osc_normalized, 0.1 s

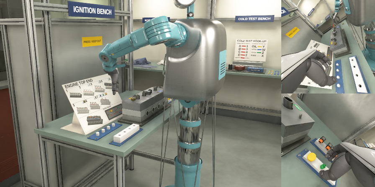R 273 -417 113, 0 0 -100, 100 3 0, 44, tips 15 17 124, 24 76 125, 6 76 125. L 273 398 264, 0 0 -100, -50 86 0, 41, tips 15 -19 125, 24 -75 125, 6 -75 125. Base. Camera -441 1443 572, 46 -85 -25, -88 -48 0

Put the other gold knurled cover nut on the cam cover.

[-0.091, -0.091, -0.062, 0.004, -0.004, -0.016, 0.09, 0.000, 0.000, 0.000, 0.000, 0.000, 0.000, 0.000, 0.000, 0.000, 0.000, 0.000, 0.000, 0.000, 0.000, 0.000, 0.13, 0.000, 0.000, 0.000, 0.000, 0.000, 0.000, 0.000, 0.000, 0.000, 0.000, 0.000, 0.000]
